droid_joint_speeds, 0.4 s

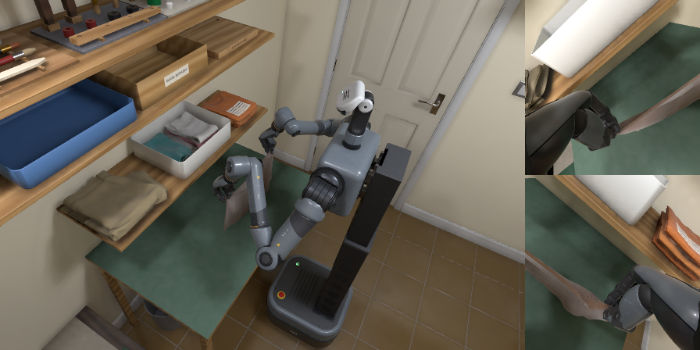R joints 24 47 -33 141 39 -107 64, 434 -139 297, -25 0 -97, 97 -2 -25, 0, tips 17 32 123, 24 49 125, 6 49 125, -13 48 121. L joints 11 37 -10 140 35 -114 38, 438 227 313, -25 1 -97, -97 3 25, 0, tips 13 -48 120, 24 -48 123, 6 -60 125, -13 -50 121. Torso joints 748. Base. Camera -58 998 1365, 29 -64 -71, -88 -47 7

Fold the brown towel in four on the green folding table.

[0.09, 0.24, 0.03, 0.12, 0.75, -0.10, 0.32, 1.00, 0.000, 0.000, 0.000, 0.000, 0.000, 0.000, 0.000, 0.000, 0.000, 0.000, 0.000, 0.000, 0.05, 0.66, 0.02, 0.15, 0.99, -0.05, 0.59, 1.00, 0.000, 0.000, 0.000, 0.000, 0.000, 0.000, 0.000, 0.000, 0.000, 0.000, 0.000, 0.000, 0.000, 0.000, 0.000, 0.000]
